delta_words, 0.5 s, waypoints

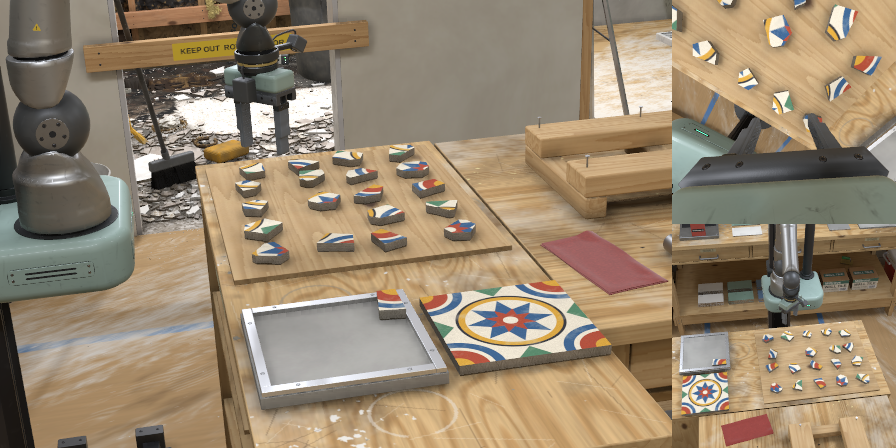R -144 556 1715, 1 100 0, 78 0 -63, 68. Base. Camera 723, -2 38 92, 100 5 0

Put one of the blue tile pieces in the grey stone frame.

R left 18 down 106 near 10 ccw 13 B500500500
